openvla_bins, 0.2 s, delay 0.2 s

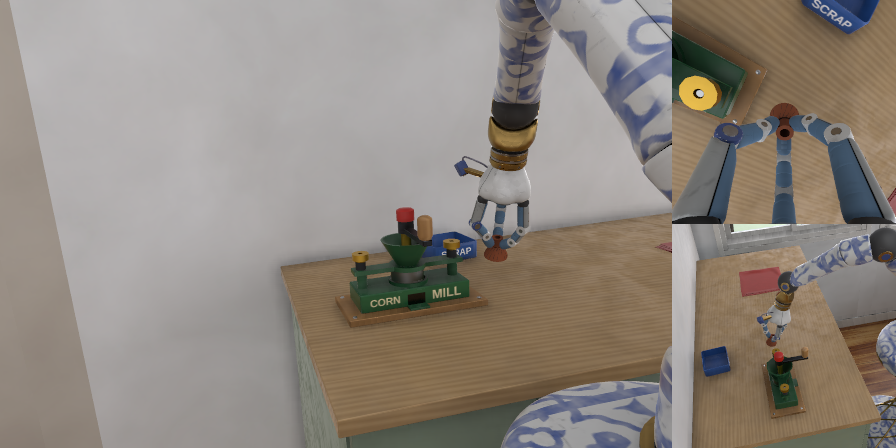R 295 27 938, 5 86 51, 98 -15 16, 13, tips 0 -14 146, 14 8 146, -12 7 146. Base. Camera 369, -8 -97 -23

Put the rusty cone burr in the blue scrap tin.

120 115 167 146 107 114 0 128 128 128 128 128 128 128 128 128 128 128 128
